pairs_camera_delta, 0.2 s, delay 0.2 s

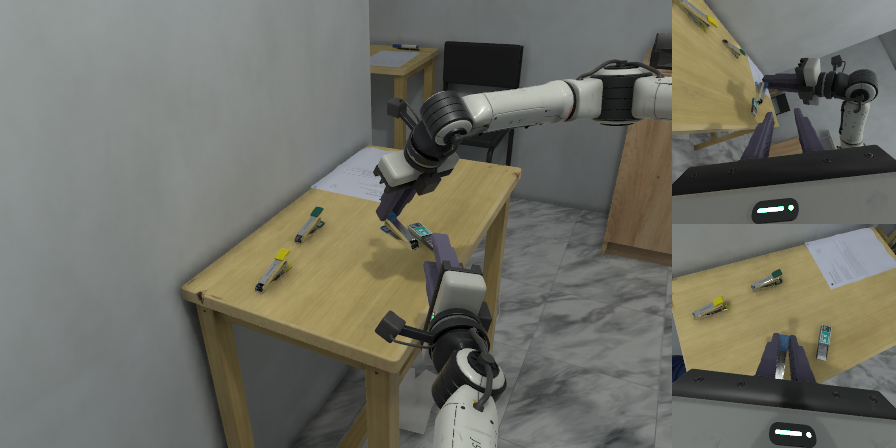R 97 -25 1000, -24 49 84, 87 -28 41, 18. L 147 45 798, 3 -48 88, 14 -86 -48, 38. Camera 1343, -5 -87 -49

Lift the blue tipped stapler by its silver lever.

R: position x=-7 y=-1 z=-27 rotation rx=-0.7 ry=-14.8 rz=-8.4 grip=-17 | L: position x=-15 y=-5 z=+5 rotation rx=-1.2 ry=+0.2 rz=+17.3
